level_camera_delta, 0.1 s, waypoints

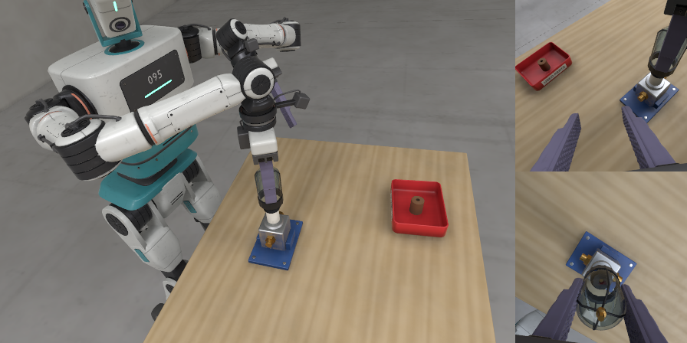R -43 527 584, 0 100 0, 9 0 -100, 52. L -5 493 766, 38 77 -52, -81 0 -59, 58. Base. Camera 713, -8 63 77, 99 13 0

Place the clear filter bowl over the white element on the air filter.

R500552500500496500488 L500500500 B500500500
